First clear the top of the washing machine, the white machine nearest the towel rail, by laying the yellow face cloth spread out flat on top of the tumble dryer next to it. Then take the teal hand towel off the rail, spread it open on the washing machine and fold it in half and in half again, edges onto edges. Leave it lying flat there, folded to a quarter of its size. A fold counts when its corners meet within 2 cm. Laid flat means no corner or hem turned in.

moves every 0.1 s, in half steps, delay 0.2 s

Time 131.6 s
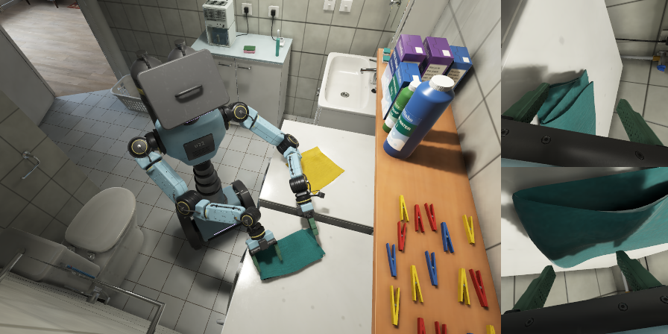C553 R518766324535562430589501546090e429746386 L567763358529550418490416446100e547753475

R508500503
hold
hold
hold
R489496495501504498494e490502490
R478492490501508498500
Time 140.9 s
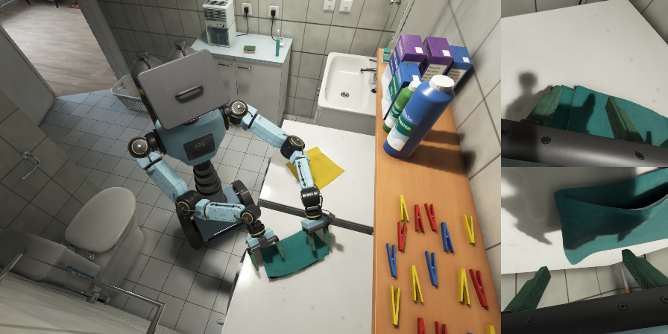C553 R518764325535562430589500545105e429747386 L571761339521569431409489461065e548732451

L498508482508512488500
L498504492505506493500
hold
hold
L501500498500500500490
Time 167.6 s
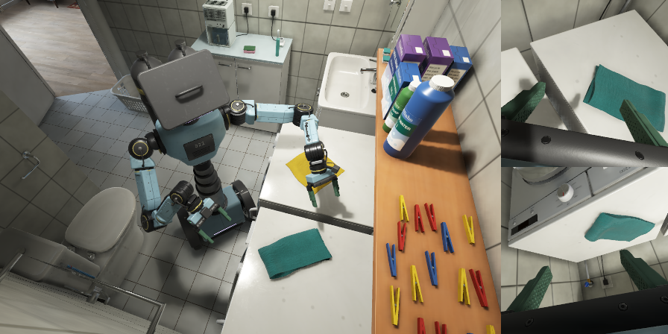C553 R464732347564565458555500584100e381757370 L577733382526571434412489454110e563712492

R442492489500494500500e441494501 L497498518
R470496494e472498502 L502502508501500503500
hold
L498500499500500500500
hold
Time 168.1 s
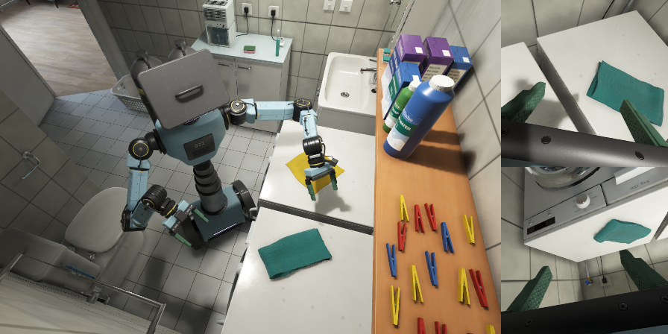C553 R447730344566564462550500587100e367755370 L577732387526571434413488452110e563711495

hold
hold
hold
L502500501
hold
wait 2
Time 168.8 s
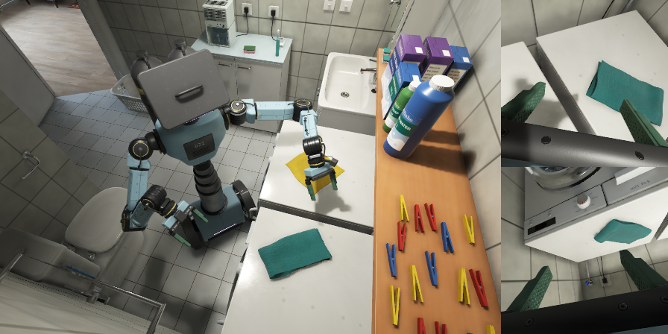C553 R448730344566565462550500587100e367755370 L577732387526571434413488452110e563711495

hold
hold
hold
L501500498
hold
L500500500
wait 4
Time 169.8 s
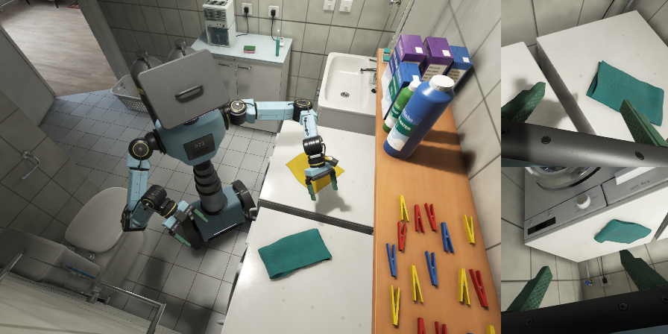C553 R448730344566564462550500587100e367755370 L577732387526571434413488452110e563711495

hold
hold
hold
hold
hold
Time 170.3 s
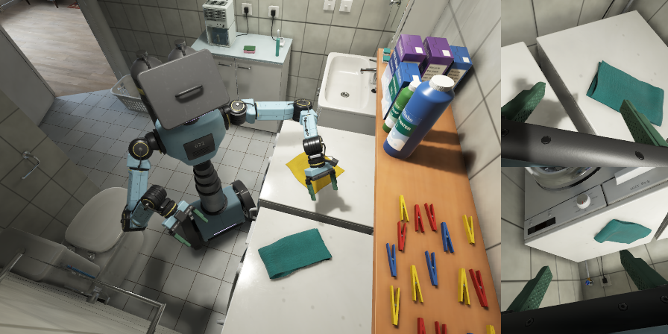C553 R448730344566565462550500587100e367755370 L577732387526571434413488452110e563711495

done
